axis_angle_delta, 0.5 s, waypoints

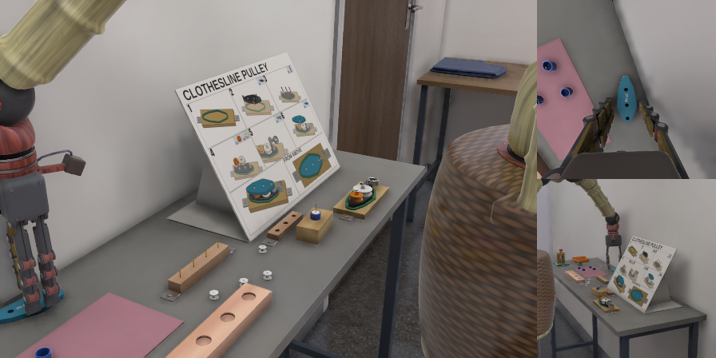R 461 604 817, 3 0 -100, 100 7 3, 52. Camera -269 751 1264, 73 -57 -39, -61 -79 0

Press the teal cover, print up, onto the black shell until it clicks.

position: 0.3 0.0 -1.7; rotation: 0.91 -0.40 -0.13 0.1
